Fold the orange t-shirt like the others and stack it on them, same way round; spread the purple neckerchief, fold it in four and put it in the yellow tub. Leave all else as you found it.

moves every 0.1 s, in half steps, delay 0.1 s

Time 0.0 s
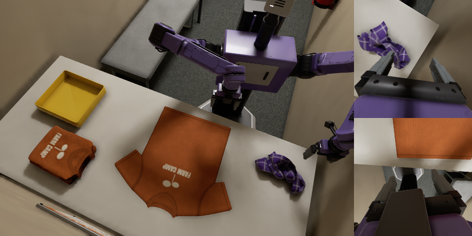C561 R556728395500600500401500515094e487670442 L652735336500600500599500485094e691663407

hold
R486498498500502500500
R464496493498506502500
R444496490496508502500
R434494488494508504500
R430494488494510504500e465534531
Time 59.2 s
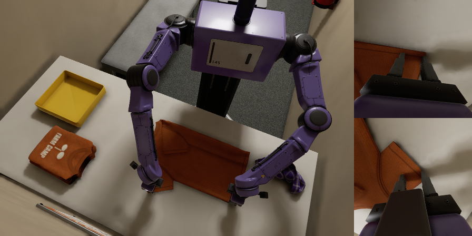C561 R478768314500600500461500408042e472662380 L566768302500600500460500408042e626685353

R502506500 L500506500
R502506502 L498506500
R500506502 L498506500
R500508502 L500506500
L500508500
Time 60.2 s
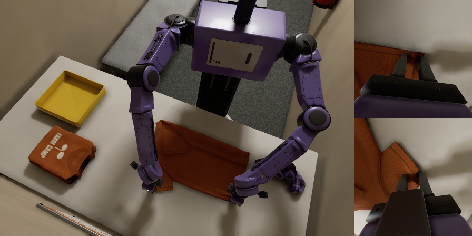C561 R478769315500600500461500408025e473662380 L566769302500600499460500408025e626685353

R504508508502500500496 L504506508502500500495
R504506510 L504506508
R504506512502500500490 L506506508500500500490
R502508510 L506506508
R502508510500500500490 L506508508500500500494
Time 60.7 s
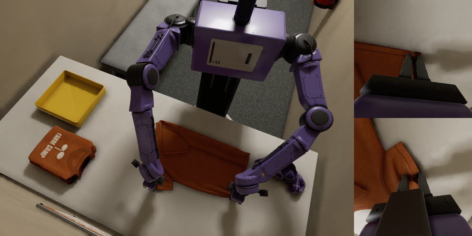C561 R479769316500600500461500408023e472660380 L567769304500600500460500408012e628685353

R504506512500500500491 L506506510500500500494
R504506512502500500491 L506506510
R502508508502500500493
L502508502
hold
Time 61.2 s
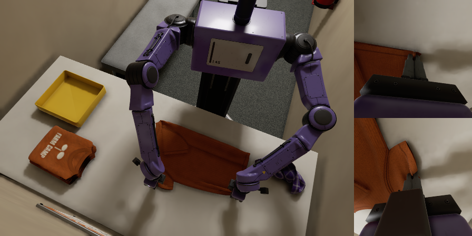C561 R480769318499600499461499408005e472659381 L567769306500600499460499408005e630684353

hold
hold
hold
Re486512506
Re474522509
R500508500e468526515
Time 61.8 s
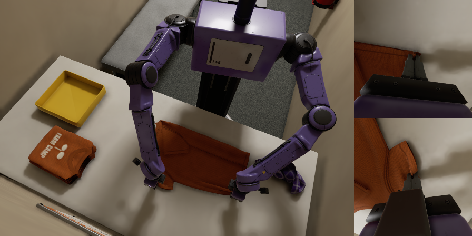C561 R480769318499600500461499408005e470660382 L567769306500600499460499408005e630684353

R500506500e470528513
R500498502e480512509 L502504500
R500490502500502498500 L502502500500498500500
R500480502 L502498502498498502500
R502472504498500500500 L502494502
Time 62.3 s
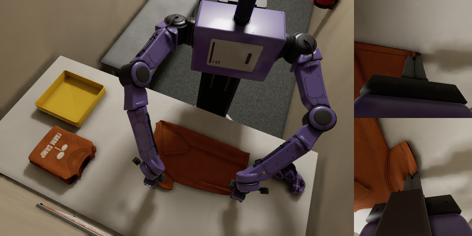C561 R480768318500600500460500408004e465662384 L567769306500600499461499408005e630684353

R502466506498500502500 L502492502494500504500
R504464508496500502500 L502490502492500504500
R506462512496500502500 L502488504492500504500
R506462516496500502500 L502488504492500504500
R507460520496500502500 L502488506492500504500
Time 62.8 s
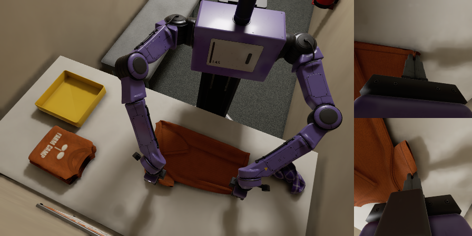C561 R481759321499600496460496408004e463652387 L568766306497600493461493408005e635682353

R509460522494500502500 L502488506492500504500
R511460528494500502500 L504486506490500504500
R515460532494500502500 L504486508490500504500
R515462536494500504500 L506486508488500504500
R517462541494500504500e495452528 L504486510490500506500
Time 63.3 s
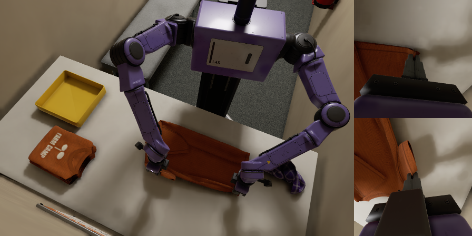C561 R483750326497600492460491409004e461643391 L568763308494599486461485409005e640680354

R519466545494500504500 L506488510488500506500
R521468547494500504500 L506488512488500506500
R521472549494500504500 L506488514488500504500
R522476553492500504500 L506490514488500504500e528500511
R524480555492500504500 L506492514488500506500
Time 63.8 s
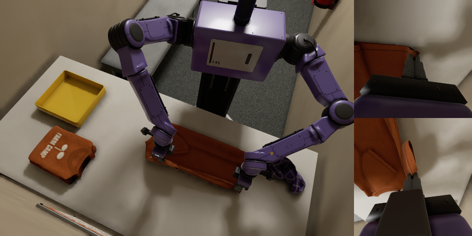C561 R488742338494599485461484409004e462629398 L570760311490596476462474411004e647678356

R524486557492500504500e519456523 L508492514488500506500
R524490559492500504500 L506494514488500506500
R524494559492500504500 L506496514488500506500
R524500557492500504500 L506496514488500506500
R524506557492500504500 L508496514486500506500
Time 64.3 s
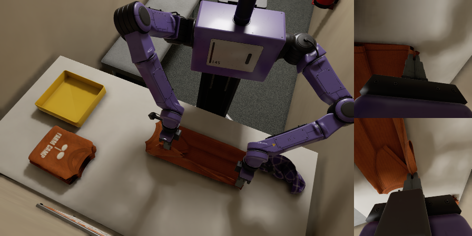C561 R494740352491597478461476411004e470618403 L571759314485593466464463414004e654678359

R522512557492500504500e544476499 L508500514486500506500
R522516555492500504500 L506502514486500506500
R520520551492500504500 L506504512488500506500
R521526547492500504500 L504504512488500506500
R519530543492500504500 L504506510488500506500
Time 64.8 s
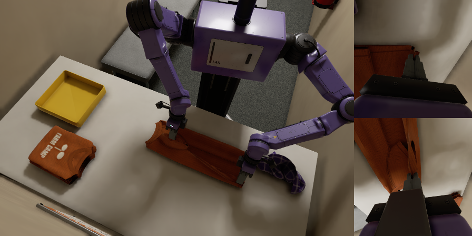C561 R499744364487595471463469413004e477616401 L573759317481588456466452419004e658680362

R517532539492500504500 L504506510486500506500
R515534532490500502500 L504508510486500506500
R513534528490500502500 L504508508488500506500
R511536524490500502500 L502510506488500504500
R509536520492500504500 L502510504490500504500
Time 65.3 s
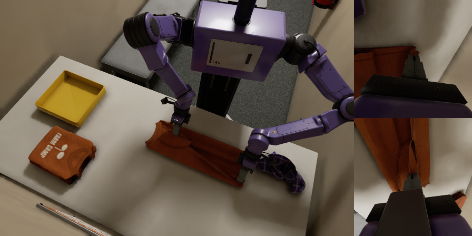C561 R503751371485592465463462415004e475623395 L573761319477583448468444424004e661682364

R508536514492500504500 L502510504490500504500
R506534510494500504500 L502508504490500506500
R502532508494502502500 L500508504490500504500
R502530508494500502500 L500508502492500504500
R500526506494500502500 L500508500492500504500
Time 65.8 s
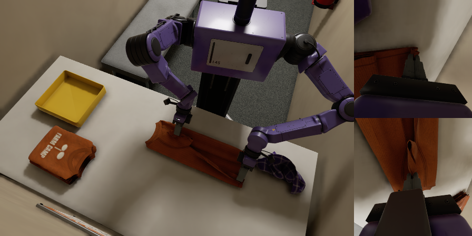C561 R504759374483590460464456418004e475634387 L574763320475577442470436429004e662685365

R500522502496500502500 L500506500
R502514500
L500502500498500500500
R500500502
hold
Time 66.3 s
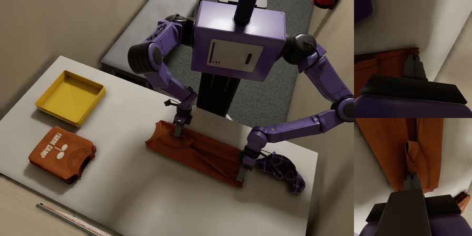C561 R504763375482589458465454419004e476640384 L574764320474575439471434431004e663686366

hold
hold
R500498500498500502518 L500496500500500500518
R500496500498500502521 L500492500500500500520
R500496502500500502500 L502494502
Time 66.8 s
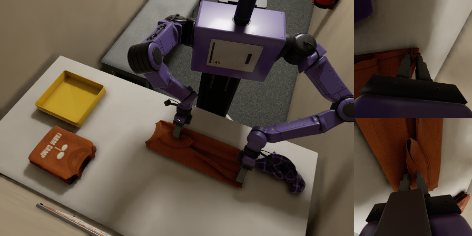C561 R504762375481588457465453419025e477640384 L574763320474575439471434431024e663686366

R500498504504500498500 L504498506504500498500
R504500510512500494500 L508500516512500494500
R507502518520500493500 L509502524520500491500e502490498
R509502522526500491500 L511504530528500489500
R511502526528500489500 L513506532534500485500
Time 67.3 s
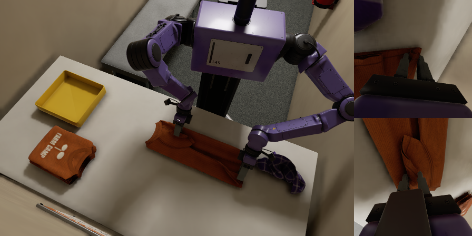C561 R505762378485593467463464414025e476637386 L575764324478582448468443424024e663684366

R511498526528500487500 L515504532539500483500
R511498528528500487500 L513502534541500483500
R511494526528500487500 L513498534538500485500
R509492524526500489500 L513494532536500485500
R509484520522500491500 L511484526532500487500e488484490
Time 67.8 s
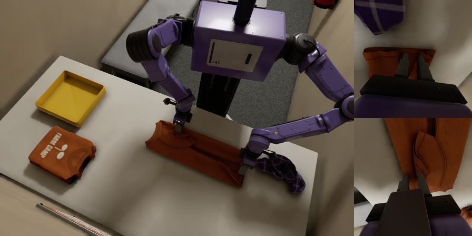C561 R508762384495599489461488409025e477630389 L579764332489596475462473411024e660678362

R508474514518500493506 L507472520528500489507
R502460504514500494500 L504456510524500491500
R496450496510500496508 L500442502520500491510
R494444486 L498434494518500491500
R494444484502500498503 L494434488516500492504e482472487
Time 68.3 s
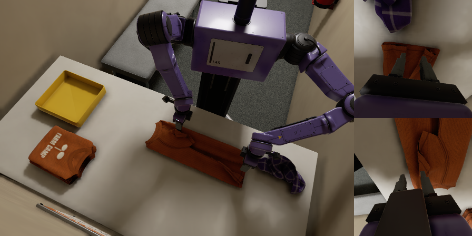C561 R508752384499600499460499408039e484618396 L580753334497600494461493408038e657672360

R494452488 L492444488512500494500
R494462492 L494456490508500496500
R498478496502500500500 L498474494
hold
hold
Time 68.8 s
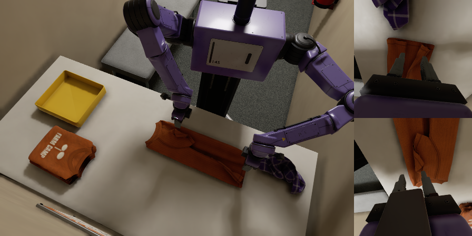C561 R507744382500600500460500408042e475615403 L579744332500600500461500408042e655668359

hold
hold
R499508480500498500482 L493506480500500500482
R497518460500498500473 L487514456500500500472
R490530444 L478524435
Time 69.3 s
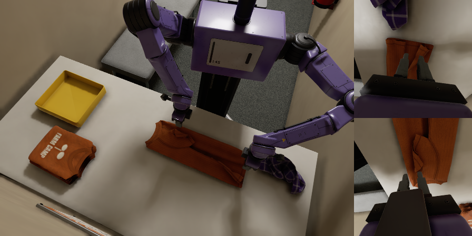C561 R507745379500600500461500408015e474617401 L578745328500600500461500408014e653668357

R482538439 L472534429e451528481
R478546443 L472542433
R477550451 L476550441
R483550463 L481552455
R489550474 L489556472
